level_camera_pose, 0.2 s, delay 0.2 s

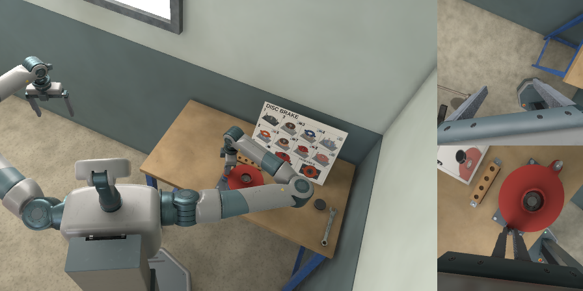R 153 1342 860, -1 100 0, 2 0 -100, 16. L -629 1172 1009, 0 100 0, 100 0 9, 128. Base. Camera 1442, 7 80 60, 100 -8 0
R538836465499600500502500400016 L343793502500600500600500509128 B500500500

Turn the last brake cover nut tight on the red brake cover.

R539836465500600500463500407031
